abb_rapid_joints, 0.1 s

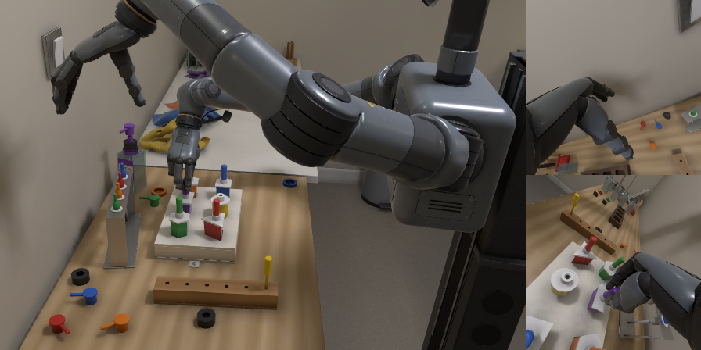R joints 42 42 -32 92 86 -80 -50, 592 -128 135, 4 0 -100, 1 100 0, 8, tips 16 32 123, 24 56 125, 6 57 125, -14 43 56. L joints 100 67 -66 78 -104 90 -129, 639 200 462, 1 0 -100, -94 -34 0, 96, tips 17 13 122, 29 -106 123, 6 -107 125, -18 -107 121. Torso joints 653. Base. Camera 278 961 764, 10 -88 -47, -99 -14 6
T_ROB_R: MoveAbsJ [42.3,42.5,-31.6,92.0,85.8,-80.0,-50.5], vmax, fine, tool0;
T_ROB_R: g_MoveTo 7.5;
T_ROB_R: Set_thumb [16.4,32.5,123.4];
T_ROB_R: Set_index [24.3,55.8,124.9];
T_ROB_R: Set_middle [5.6,57.3,124.6];
T_ROB_R: Set_ring [-13.6,42.8,55.9];
T_ROB_L: MoveAbsJ [100.0,67.0,-65.9,78.2,-104.2,90.4,-128.9], vmax, fine, tool0;
T_ROB_L: g_MoveTo 96.0;
T_ROB_L: Set_thumb [16.9,12.6,122.0];
T_ROB_L: Set_index [29.1,-106.0,123.5];
T_ROB_L: Set_middle [5.6,-106.9,124.6];
T_ROB_L: Set_ring [-18.0,-107.0,121.0];
Set_torso [652.8];
Set_base [0.0,0.0,0.0];

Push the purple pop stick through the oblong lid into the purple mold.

T_ROB_R: MoveAbsJ [42.3,42.4,-31.7,91.8,85.8,-79.9,-50.6], vmax, fine, tool0;
T_ROB_R: g_MoveTo 10.3;
T_ROB_R: Set_thumb [16.4,31.1,123.5];
T_ROB_R: Set_index [24.3,58.0,125.0];
T_ROB_R: Set_middle [5.6,59.4,124.7];
T_ROB_R: Set_ring [-13.4,42.4,56.3];
T_ROB_L: MoveAbsJ [100.1,67.0,-65.9,78.1,-104.2,90.4,-128.9], vmax, fine, tool0;
